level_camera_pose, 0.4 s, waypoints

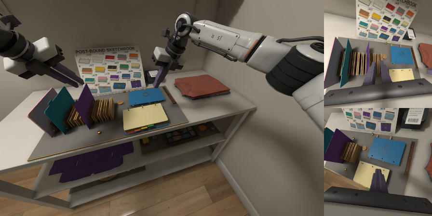R -29 261 471, -41 89 17, 85 31 44, 0. L -351 216 408, 11 83 55, 87 -35 36, 16. Base. Camera 438, 0 66 75, 100 0 0
R493565368459589517585531544000 L412554352511583555587465536016 B500500500

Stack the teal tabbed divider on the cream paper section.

L383560336493598520596500529016
